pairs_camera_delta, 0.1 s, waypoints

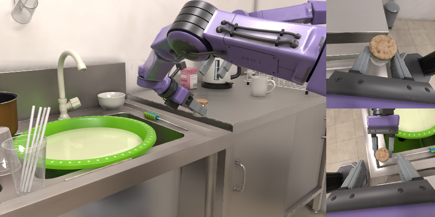R 163 -122 979, -50 84 -19, -62 -20 76, 70. L 115 1 977, 73 47 50, 44 23 -87, 46. Camera 725, 0 -97 -26

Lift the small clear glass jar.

R: position x=-10 y=+15 z=-5 rotation rx=-0.1 ry=-0.6 rz=+0.2 | L: position x=+3 y=-31 z=-12 rotation rx=+0.1 ry=-11.3 rz=-3.3 grip=-14
